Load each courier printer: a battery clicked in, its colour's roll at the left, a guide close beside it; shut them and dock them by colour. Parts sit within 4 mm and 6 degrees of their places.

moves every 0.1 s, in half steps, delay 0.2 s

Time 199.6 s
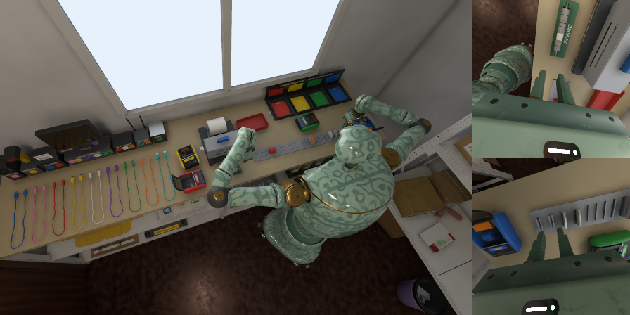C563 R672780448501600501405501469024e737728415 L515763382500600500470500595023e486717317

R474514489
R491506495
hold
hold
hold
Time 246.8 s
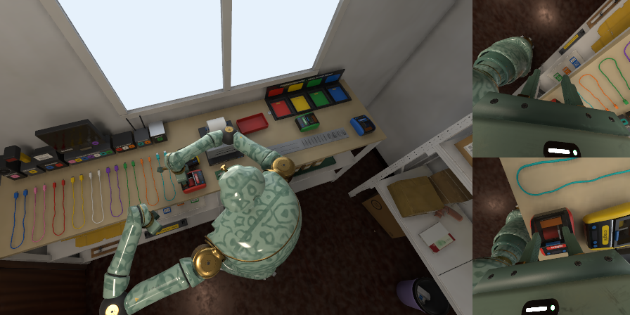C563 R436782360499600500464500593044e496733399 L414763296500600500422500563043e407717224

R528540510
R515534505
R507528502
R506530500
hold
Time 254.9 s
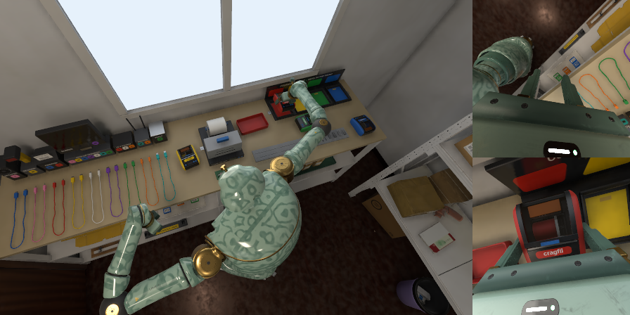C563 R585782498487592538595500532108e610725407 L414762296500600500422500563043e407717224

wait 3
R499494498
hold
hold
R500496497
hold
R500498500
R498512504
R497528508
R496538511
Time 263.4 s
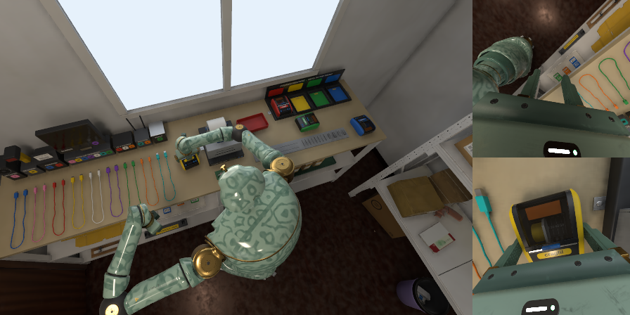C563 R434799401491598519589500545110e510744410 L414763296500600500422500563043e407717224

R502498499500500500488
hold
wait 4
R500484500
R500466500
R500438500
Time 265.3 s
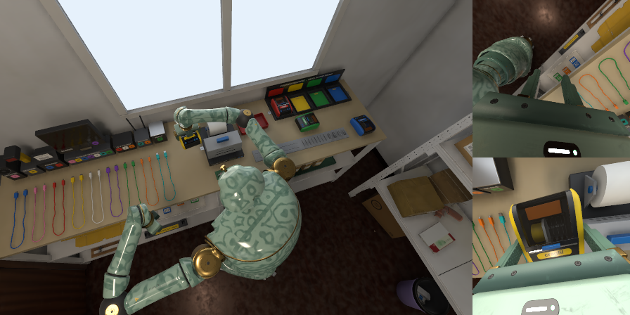C563 R441757417492598518591500541107e516720417 L413763296500600500422500563043e407717224

R552510608500508500500
R548530598503508500500
R544542587503508500500
R530542562
R519536537500504500500
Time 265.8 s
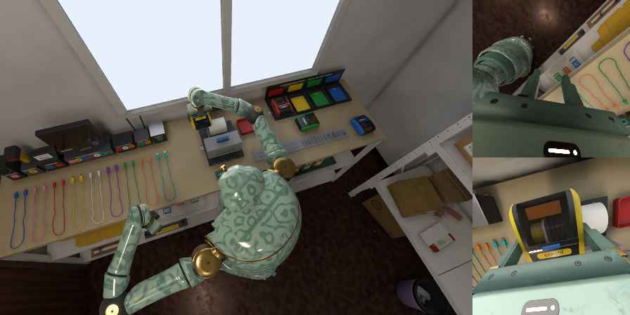C563 R455757446493598519594500535107e528722423 L414763296500600500422500563043e407717224

R507518515
hold
R500496497
hold
hold
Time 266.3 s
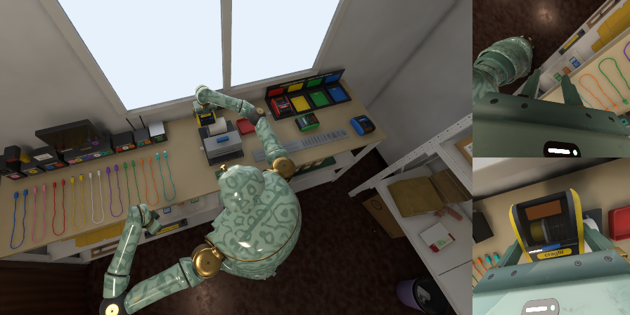C563 R459765455494598519595500532107e531727424 L414763296500600500422500563043e407717224

hold
R502496496
R500496494
R500496497
hold
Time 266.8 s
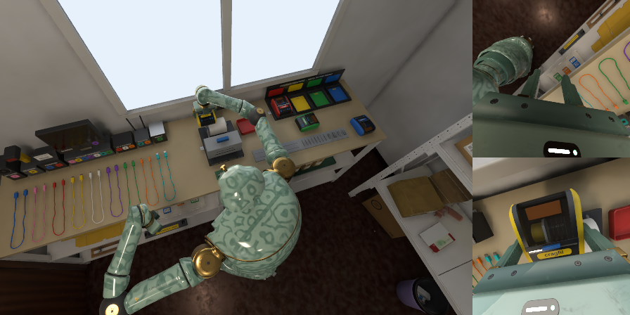C563 R459765455493598519595500532107e531727424 L414763296500600500422500563043e407717224

hold
hold
B499499500
B498497500
B496493500
B494488500
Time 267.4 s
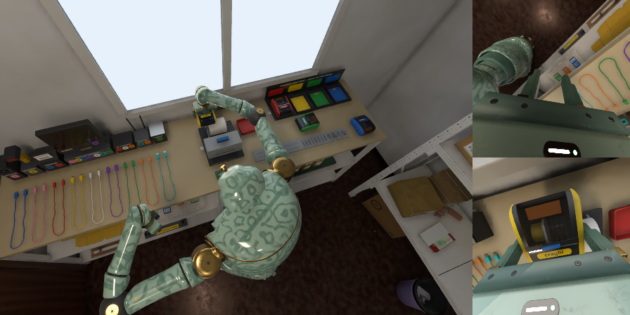C563 R459765455494598519595500532107e531727424 L414763296500600500422500563043e407717224

R503496500501500502500 B491484500
B489481500
B487477500
B485473500
B483470500
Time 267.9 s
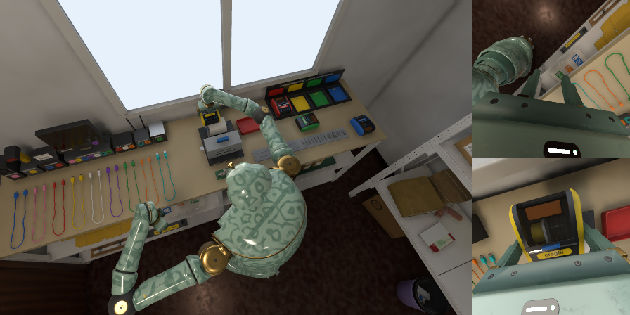C563 R466765458493598520595500532107e539727427 L421763298500600500422500563043e414717227

B482467500
B480464500
B478461499
B477459499
R503494497 B476456500
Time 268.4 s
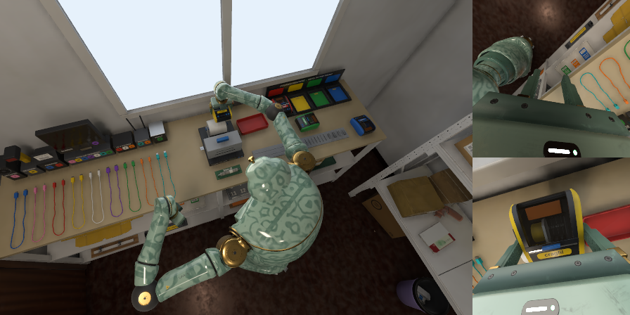C563 R484765464493598520595500532107e557727433 L439763305500600500422500563043e433717233

B474454500
B473452500
B472450500
B472450500
B471449499
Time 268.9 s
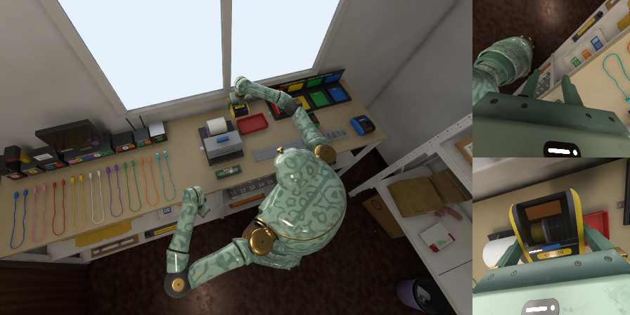C563 R511765473493598520595500532107e583727443 L465763314500600500422500563043e458717243

B471448499
B471447500
B470447500
B470448500
B471448499
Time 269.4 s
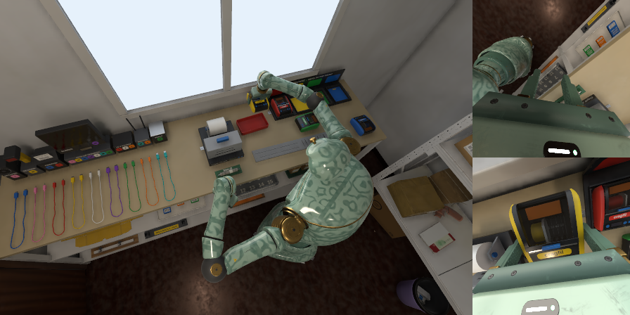C563 R541765484493598520595500532107e614727453 L495763325500600500422500563043e489717254

B471449500
B472450500
B473451500
B474453499
B474455499
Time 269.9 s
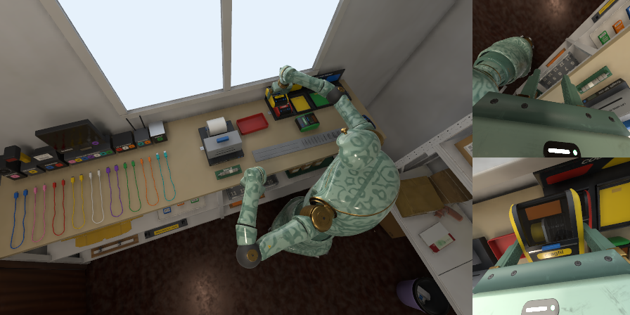C563 R572765495493598520595500532107e644727464 L526763336500600500422500563043e519717264

B476457500
B478460500
B479462500
B480465500
B483469500
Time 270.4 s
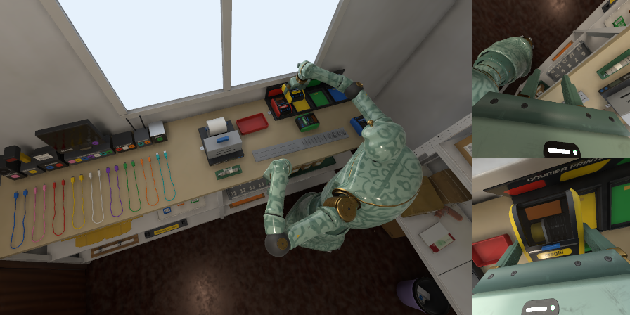C563 R598765504493598520595500532107e670727473 L551762345500600500422500563043e544717273

B485473499
B486476500
B488479500
B490482500
B493487500
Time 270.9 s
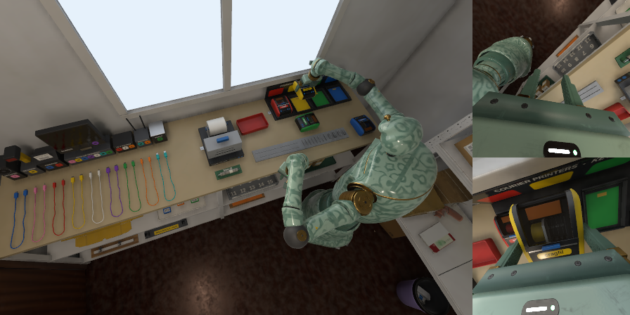C563 R615765510493598520595500531107e688727479 L569763351500600500422500563043e562717280

B495491500
B497495500
hold
hold
hold
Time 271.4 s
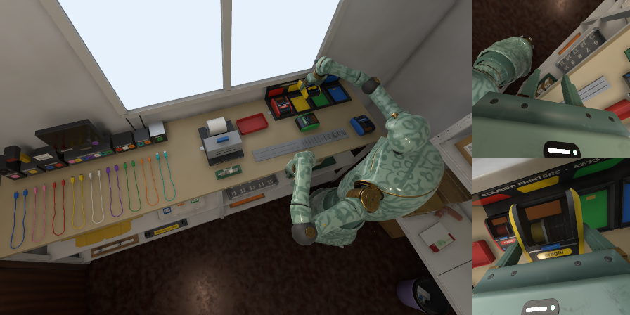C563 R622765513493598520595500531107e695727482 L576763354500600500422500563043e569717282

R497516497
R495536494
R492560491502498499500
R489568491
R491556492500498500500
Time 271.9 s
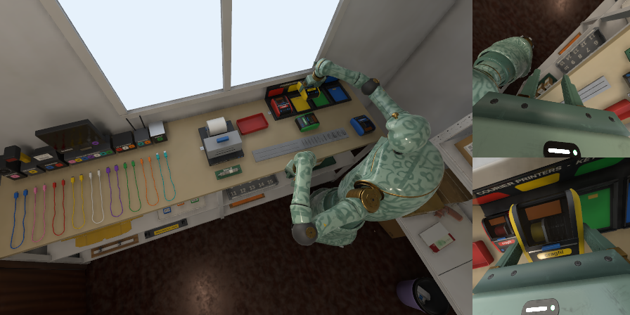C563 R622769512493598520595500531107e694729481 L576763354500600500422500563043e569717282

R495532494
R499510496
hold
R502496499
hold
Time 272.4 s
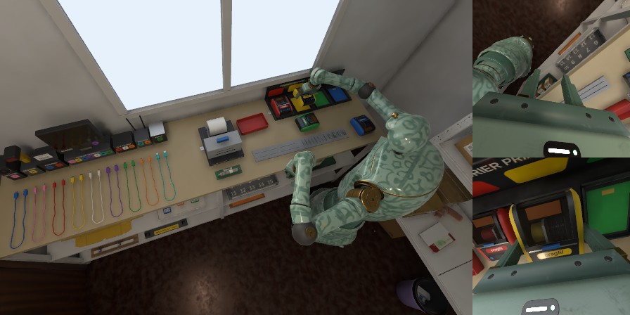C563 R620782511494598520594500533107e693736481 L576763354500600500422500563043e569717282

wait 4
R503494500
hold
hold
hold
R500512503
R498530507
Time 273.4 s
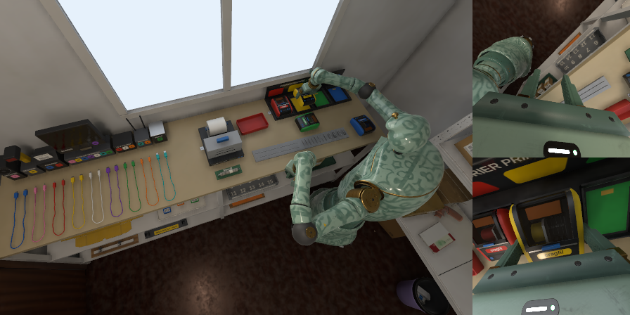C563 R620782511493598520594500533107e694736481 L576763354500600500422500563043e569717282

R498540507
R497540505
R500536503
R503526500
R502518499
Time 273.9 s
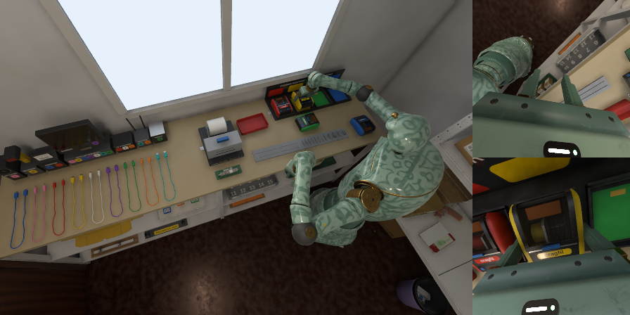C563 R619792512494598519594500533107e692740480 L576763354500600500422500563043e569717282

R502510499
R502504499
hold
hold
R502498499500500500510
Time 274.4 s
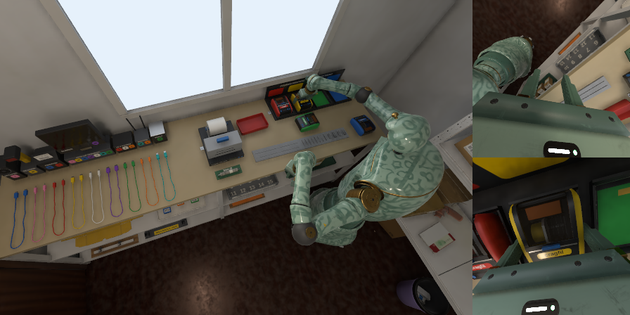C563 R619796513493598520594500533107e692743479 L576763354500600500422500563043e569717282

hold
R502492499
R502480499
R500458500
R500432500
R500422494498496501500
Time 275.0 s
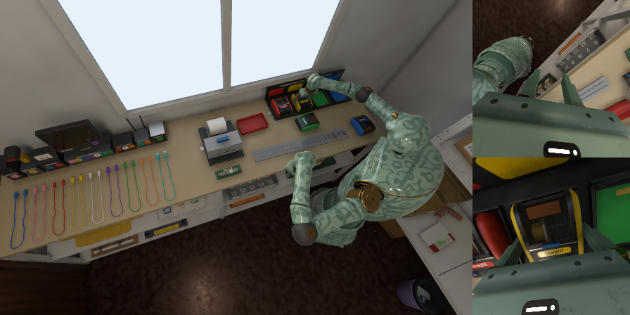C563 R619794512494598520594500533110e693742479 L576763354500600500422500563043e569717282

R502428487497488500500
R504446475497474497500
R504470459496458498500
R505488448495446497500
R508498440493436495500
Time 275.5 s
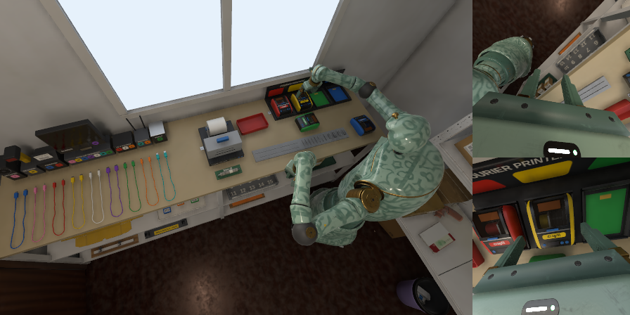C563 R620777510492598518591500542110e694734481 L576763354500600500422500563043e569717282

R508502434493430492500
R510506433493430492500
R510506433495430491500
R510504433496430490500
R510506433496430490500
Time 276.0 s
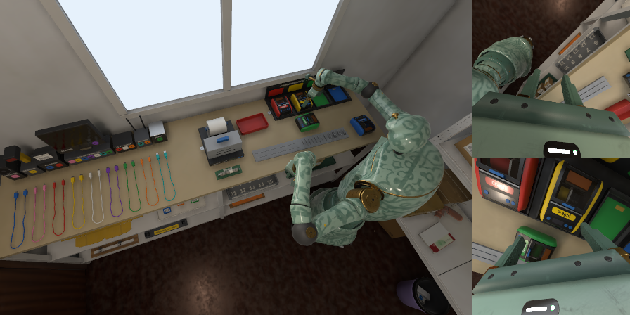C563 R621776494490599507552500585110e698736482 L576763354500600500422500563043e569717282

R511510434496430490500
R511520440498434491500
R509536450501444492500
R507542462500460494500
R504534478500476497500
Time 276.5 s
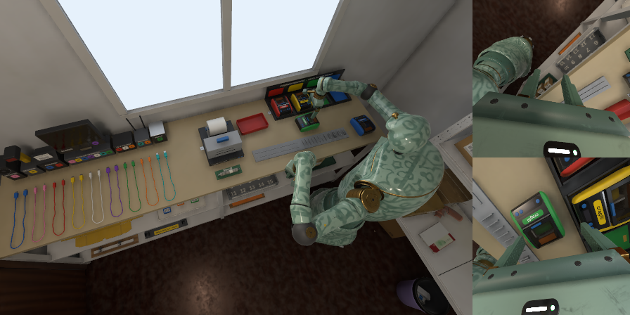C563 R624779476497600500490500599110e697739481 L576763354500600500422500563043e569717282

R504522489500488497500
hold
R500502500500500500500
R500498500
hold
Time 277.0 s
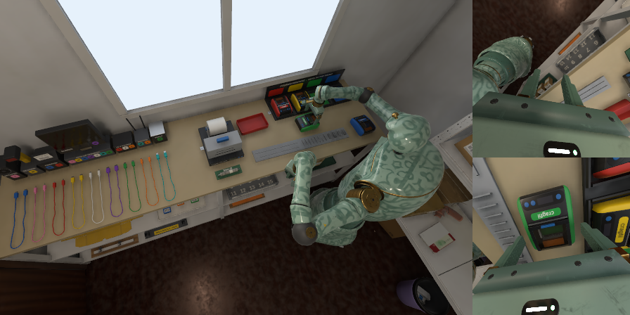C563 R625787470501600500468500595110e696744480 L576763354500600500422500563043e569717282

hold
hold
R496514495
R491530489
R492538491
R497540497e499534490
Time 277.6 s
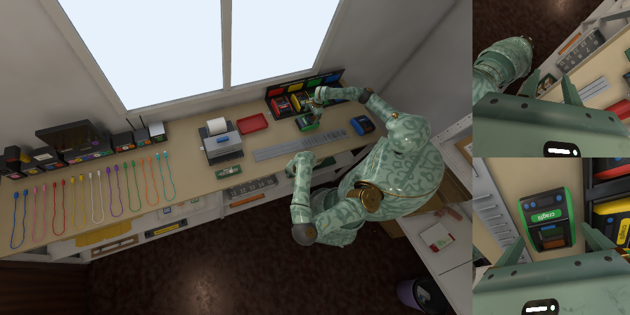C563 R625788470500600500469500595110e696745480 L576763354500600500422500563043e569717282

R502536499
R502530499
R500520500
R500510500
R502502499
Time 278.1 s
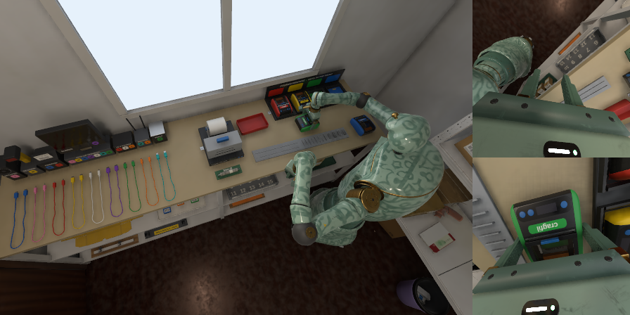C563 R623798469500600500468500595110e695752477 L576763354500600500422500563043e569717282

R502500499
hold
R500498500500502500488
hold
hold
hold
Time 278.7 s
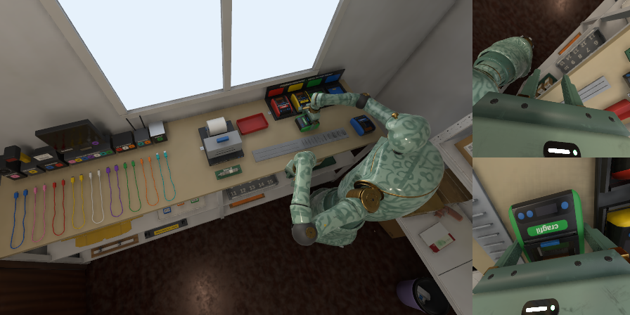C563 R623799469500600500469500595110e696753477 L576763354500600500422500563043e569717282

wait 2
R502486499
R502468499
R500438500
R500412500500498500500
R501394502
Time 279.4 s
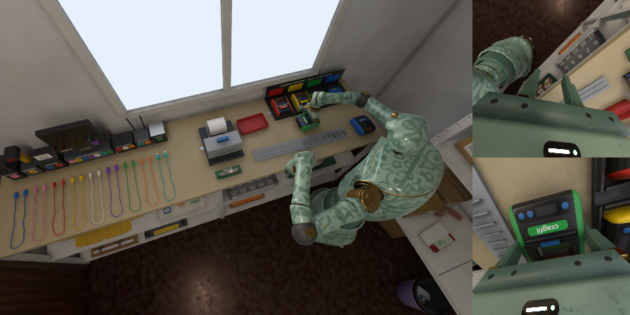C563 R624795469500600500469500595107e695751478 L576763354500600500422500563043e569717282

R504394505500494500500
R513416518500484500500
R522446534500470500500e518480508
R535472555500452500500
R544488571501438502500
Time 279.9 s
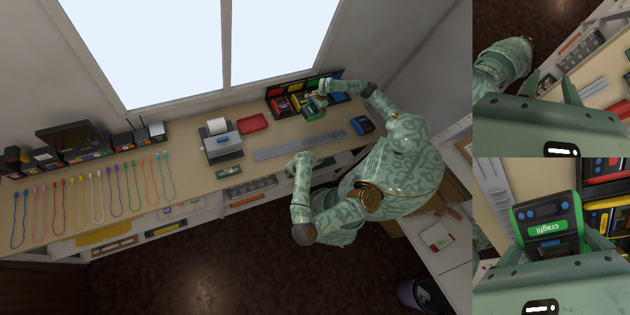C563 R625773471500600500464500593107e695735481 L576763354500600500422500563043e569717282

R549494580501432502500e548512509
R551496583500430500500e543508507
R551496583502430499500e542502505
R553498581503430500500e538498507
R551496583501428502500e535500504
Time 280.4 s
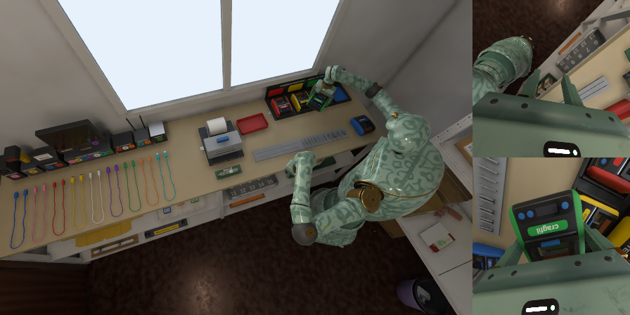C563 R637770492500600499416500554107e705738483 L576762354500600500422500563043e569717282

R550496581500428500500e525502502
R548502575503434500500e520502501
R544514571503440500500
R536534556503452500500
R526554541502464499500
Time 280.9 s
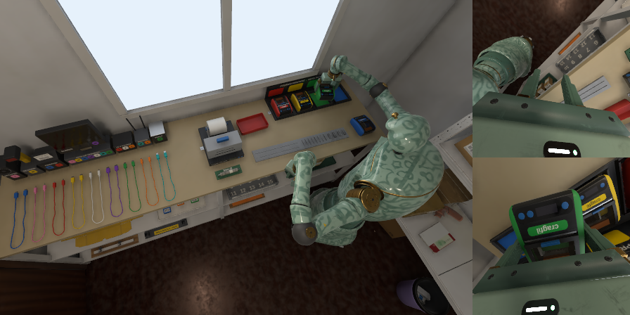C563 R650771514500600500400500492107e713738484 L576763354500600500422500563043e569717282

R517548525502476499500
R508530512501488502500
R503510503501494502500
hold
R499496498
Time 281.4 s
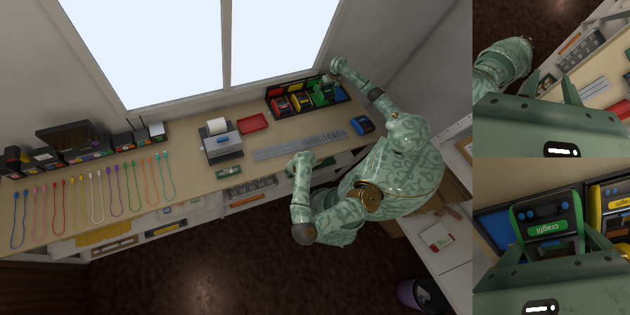C563 R656782522500600500405500468107e714746483 L576763354500600500422500563043e569717282

hold
hold
hold
R498514501500502500500
R497532505500504500500
R497546505
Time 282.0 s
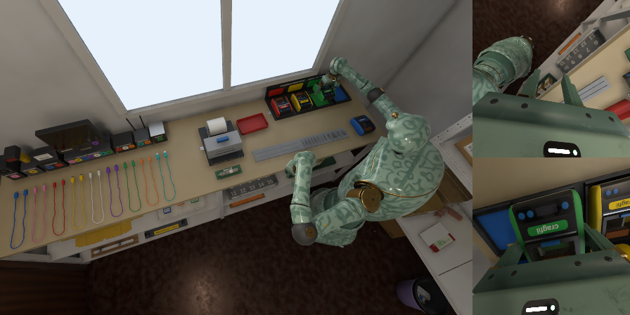C563 R656782522500600500406500467107e714747483 L576763354500600500422500563043e569717282

R498548504501502502500
R500540500
R502528499
R502518499
R500512500
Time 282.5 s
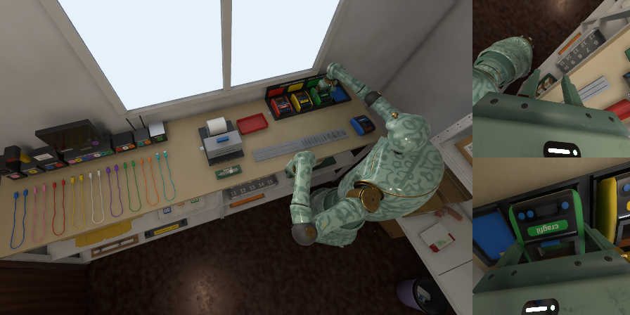C563 R655793524500600500405500469107e712753481 L576763354500600500422500563043e569717282

hold
R499506498500500500500
hold
hold
R502508499500500503510
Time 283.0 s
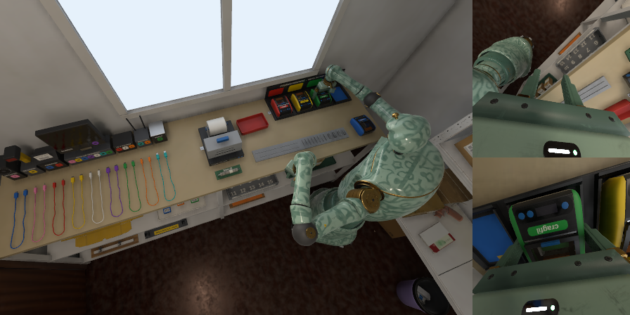C563 R655797523501600500405501469107e712754480 L576763353500600500422500563043e569717282

hold
R500502500
R500482500
R502464499
R500438497
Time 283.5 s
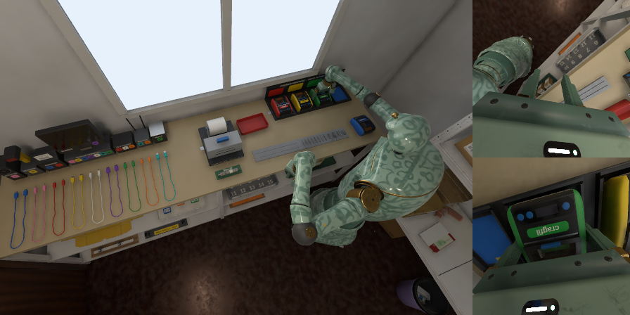C563 R655798524500600500405500469110e712754480 L576763354500600500422500563043e569717282

R503414497
R514416488499500498500
R526434475496500498500
R551462455494500500500
R574486432493500498500
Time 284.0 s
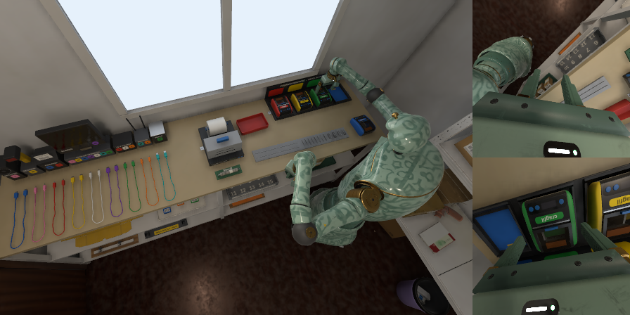C563 R656781522500600500405500469110e714746483 L576763354500600500422500563043e569717282

R590502415490498495500
R596506410489498496500
R598508408489498496500
R599508407488498495500
R599508407488498495500
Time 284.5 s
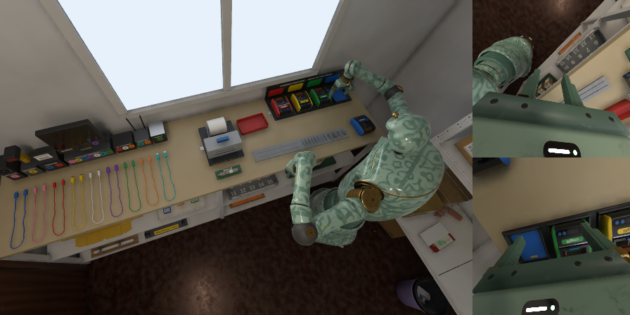C563 R672776507502600496405500468110e740740481 L576763354500600500422500563043e569717282

R598508408488500495500
R597506407488500495500
R595508408489498496500
R586520419490498498500
R571532435490500498500
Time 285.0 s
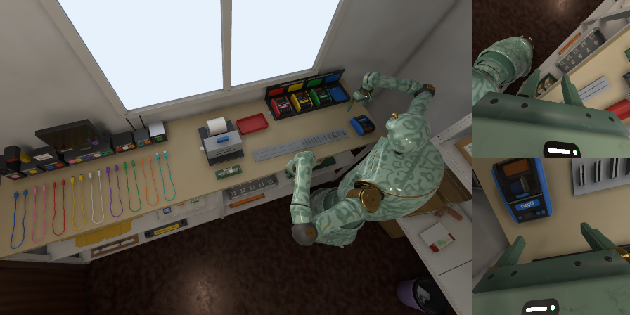C563 R701779481505599486405500468110e768723468 L576763354500600500422500563043e569717282

R547532459
R526526478
R511514491
R503504497
hold
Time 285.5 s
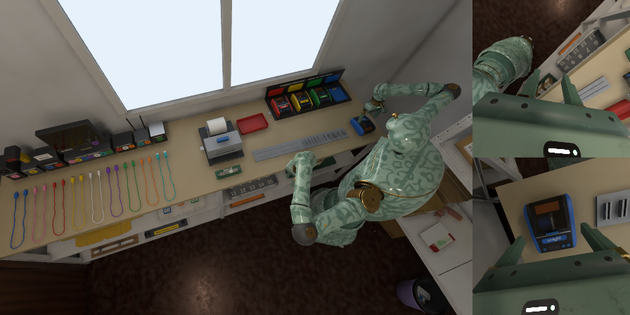C563 R717786466507598481406500467110e779709454 L576763354500600500422500563043e569717282

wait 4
R500500500
R500502500
hold
hold
hold
R499514498
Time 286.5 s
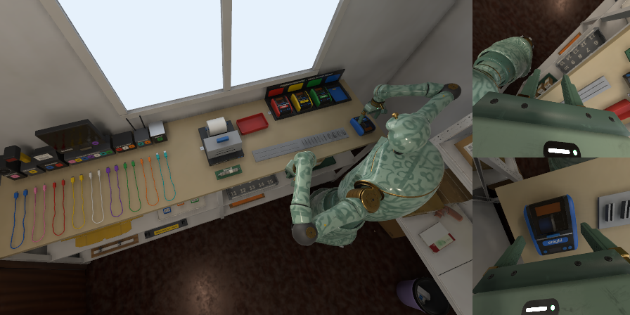C563 R717787466507598481406500467110e778709455 L576763354500600500422500563043e569717282

R496530498
R497538500
R500540500
R502536499
R500530500
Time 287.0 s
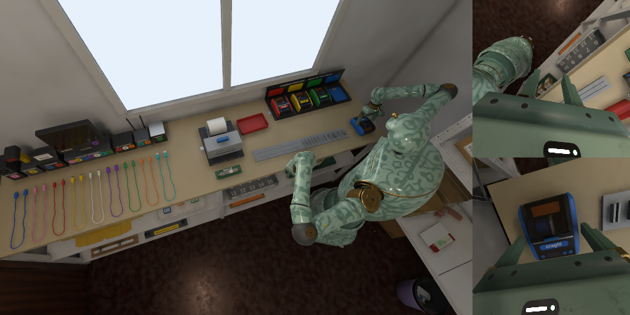C563 R716793466507598480406500467110e777711457 L576763354500600500422500563043e569717282

R500518500
R500508500
hold
hold
R500500500500500500488
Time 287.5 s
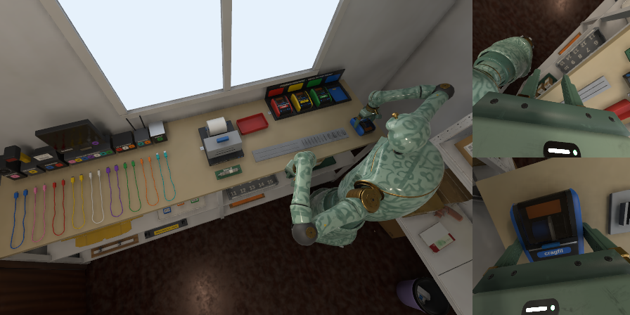C563 R716799466507598480406500467110e776713459 L576763354500600500422500563043e569717282

hold
hold
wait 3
R502484499
R502464499
R502434499
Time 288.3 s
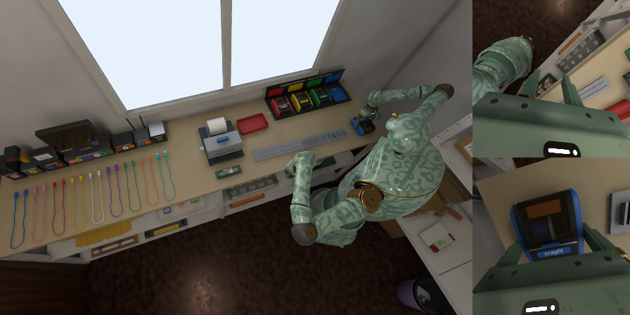C563 R716799466507598481406500467107e776714459 L576763354500600500422500563043e569717282

R499406498
R497400503500504500500e514476474
R497410508500514500500e507482481
R490438522500530500500e498484494
R484464533499546498500
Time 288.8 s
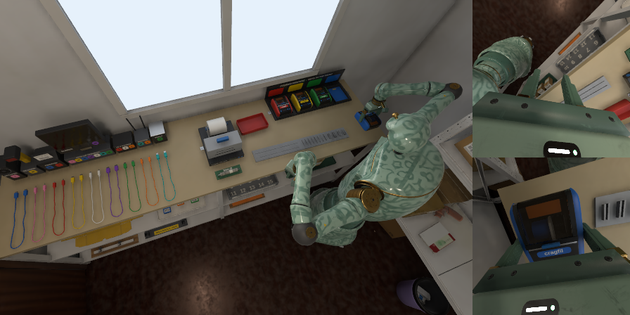C563 R716781466506598481405500468107e779707453 L576762354500600500422500563043e569717282

R480484544500562500500
R477492552500572500500
R477496555500576500500
R477496555500576500500
R475496557503576500500e489506515
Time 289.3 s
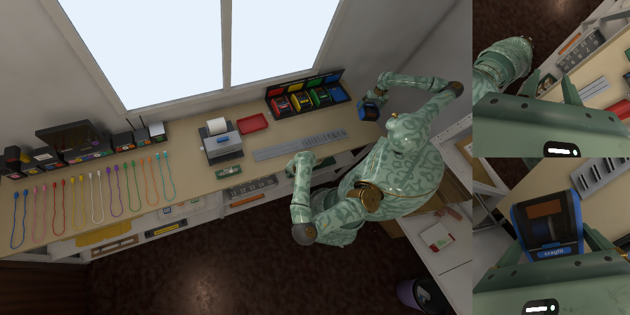C563 R712772476497598479401500515107e777705454 L576763354500600500422500563043e569717282

R475496557503576500500e490512516
R475496557501576502500
R475496557501576502500
R478496557500576500500
R479496558500576500500
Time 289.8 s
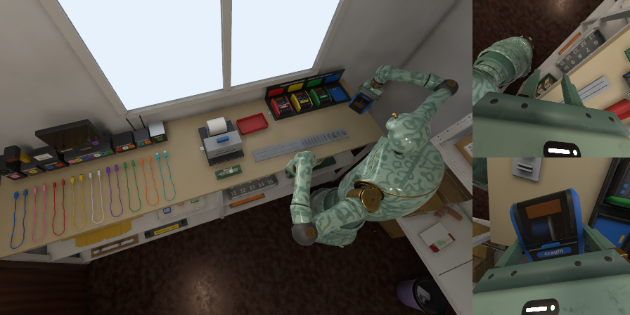C563 R705772491484598486436500576107e774706459 L576762354500600500422500563043e569717282

R478496560503576500500
R478496560503576500500e481528524
R479496558501576502500e483542526
R478496557501574502500e478556530
R482494553503568500500
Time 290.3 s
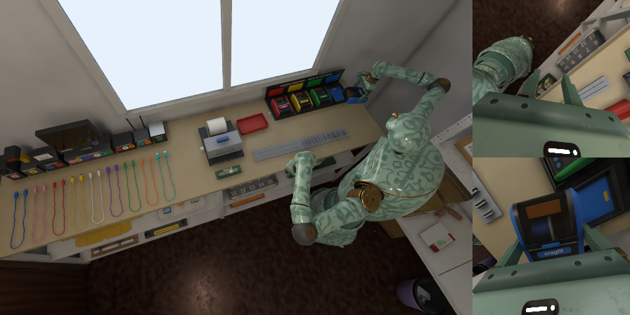C563 R699772507480598500502500600107e769710465 L576763354500600500422500563043e569717282

R487496549501562502500
R488500550501564502500 Le497500500
R482502553500568500500e451404517
R482506556503570500500
R487532549503568500500e443464523
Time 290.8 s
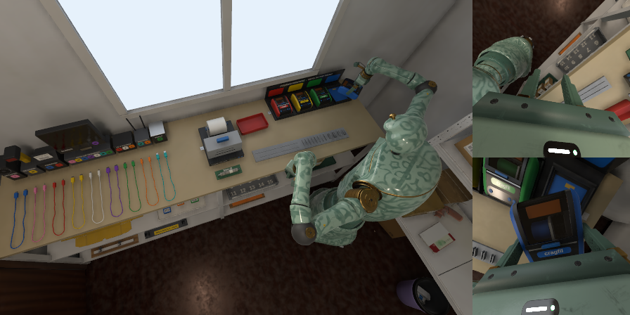C563 R696773522484598512562501578107e762717471 L576763354500600500422500563043e569718282

R487542543503556500500e471496512 Le498510501
R492534531501538502500
R498520515501520502500
hold
hold
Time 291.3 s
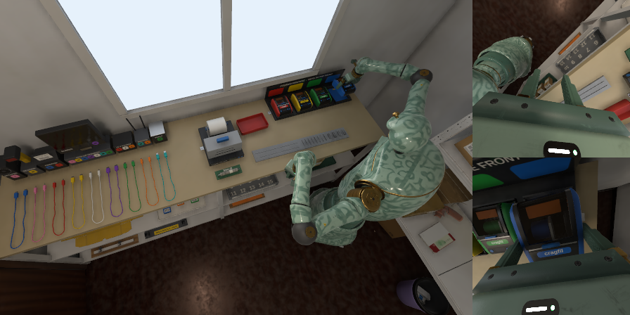C563 R693780534493598519594500534107e748706477 L576763354500600500422500563043e569717282

R502496499500500500500
R502496499
hold
hold
R498512504e495516504 Le500510503
R497530508
